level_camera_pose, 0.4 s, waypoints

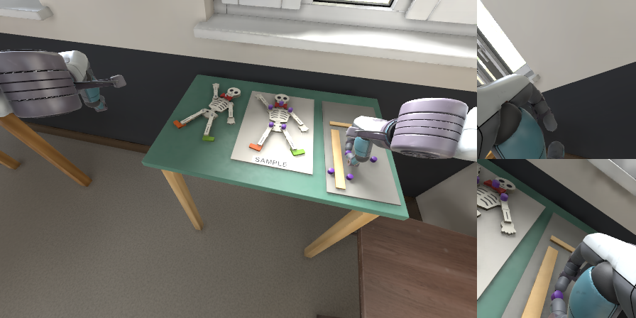R 319 457 346, 0 100 0, 29 0 96, 2, tips 24 41 133, 27 72 135, 9 55 81. L -371 325 443, -21 91 37, 44 42 -79, 8, tips 25 -38 133, 26 -79 136, 9 -54 93. Base. Camera 473, 0 81 59, 100 0 0
R580614337500600500529500596002t500500500i500500500m500500500 L407581361479591537544542421008t500500500i500500500m500500500 B500500500

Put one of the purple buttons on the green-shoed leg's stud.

R566606343500600500529500596000t501503499i501498499 L407581361479591536544541420008 B501500500
